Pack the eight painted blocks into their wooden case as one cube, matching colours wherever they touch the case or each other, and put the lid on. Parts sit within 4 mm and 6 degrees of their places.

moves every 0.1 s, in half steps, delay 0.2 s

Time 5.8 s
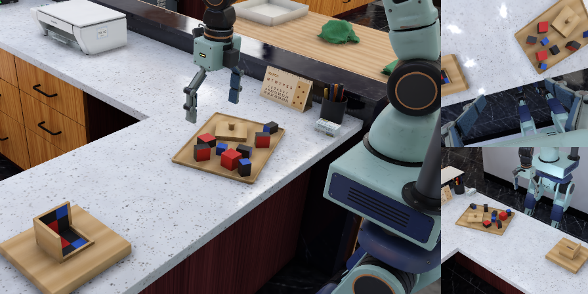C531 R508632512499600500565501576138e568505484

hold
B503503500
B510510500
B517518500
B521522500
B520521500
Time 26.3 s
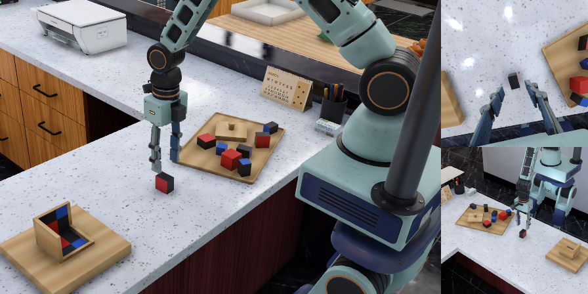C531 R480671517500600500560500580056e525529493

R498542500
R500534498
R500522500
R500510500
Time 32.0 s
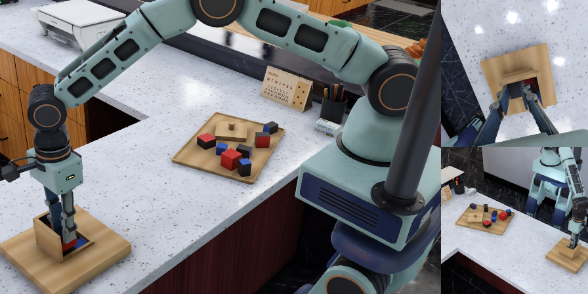C531 R434673447500600499423500564027e505554465

R502504498
R500506498
R500504500
hold
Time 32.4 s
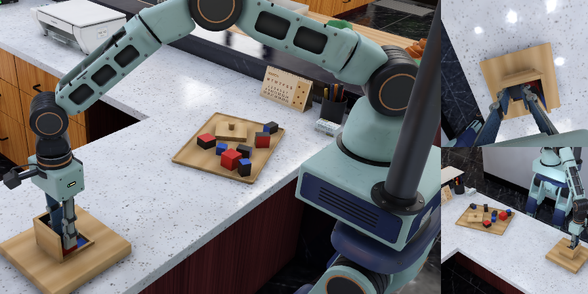C531 R434675446500600500423500564027e504555465

hold
R500504500500500500531
hold
hold
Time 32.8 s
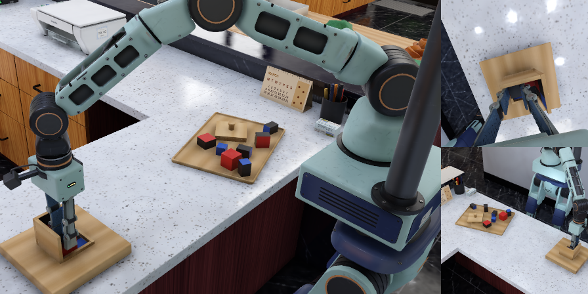C531 R434675446500600499423500564027e504556465

hold
hold
hold
hold
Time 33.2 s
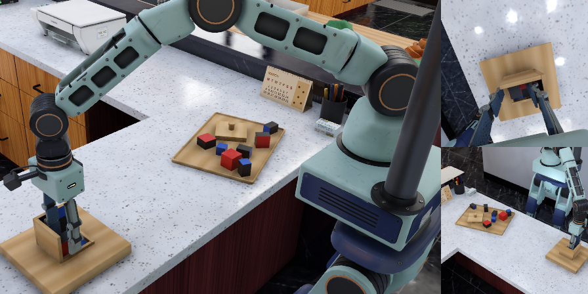C531 R434676446500600499423500564058e504556465

hold
R500474500
R500448500
R505430507
R513432515
R535456539500506498500
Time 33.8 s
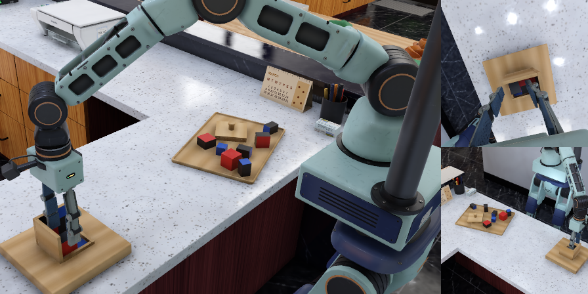C531 R435668446500600499423500564058e506552465

R555488561500512498500
R565504576500522500500
R567506576500532500500
R567508576500538498500
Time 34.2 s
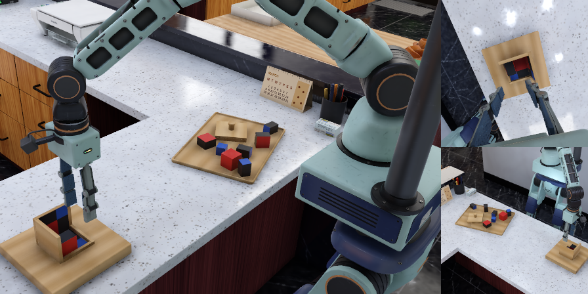C531 R443661456500600500428500569058e511540470

R564508572498538498500
R564508572500538498500
R562508570500538498500
R562508570500538500500
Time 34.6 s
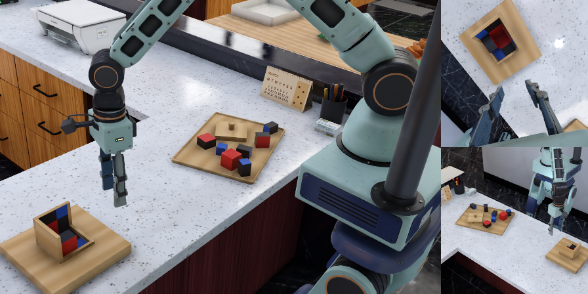C531 R458663473500600499450501586058e518531477

R562508572500538500500
R564506572500538498500
R562506570500538498500
R564508572500538498500
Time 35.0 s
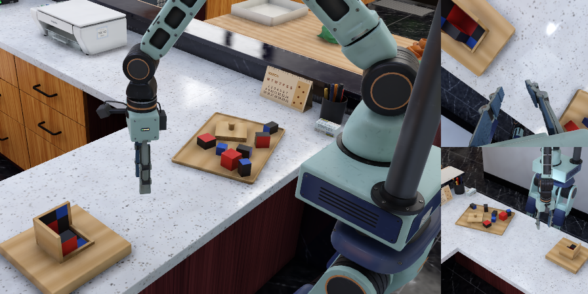C531 R471664488499600499477501597058e524526483

R562508570500536500500
R562508570500536500500
R562508570500538500500
R560508570500538498500
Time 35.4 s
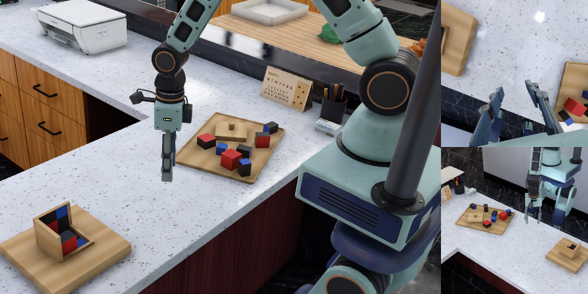C531 R485666504499600499506501600058e530523490

R562508570500538498500
R562508570500538500500
R562506572502538500500
R564508572502538500500
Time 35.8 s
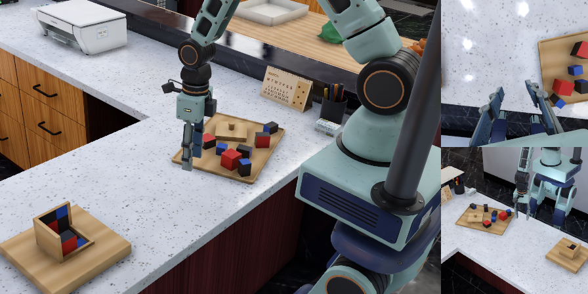C531 R498668519499600499534501594058e535521498

R564508572500536500500
R567508576500532500500
R567508578500526500500
R555506561500516500500
